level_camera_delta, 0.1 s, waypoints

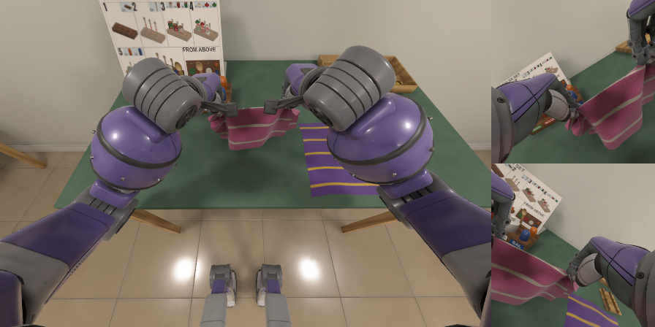R 103 277 330, 0 95 32, 1 -32 95, 0, tips 14 45 122, 22 52 125, 4 54 124, -12 49 121. L -67 299 332, 11 96 27, -2 27 -96, 0, tips 14 -41 125, 21 -52 126, 4 -50 125, -12 -47 121. Base. Head 0 60. Camera 453, 0 87 50, 100 0 0

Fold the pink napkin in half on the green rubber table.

R500500500500500500500t505520490i498487493m501494497r500501500 L500491499503499501501t505469486i498521490m501508496r500500500 B500500500 E502499
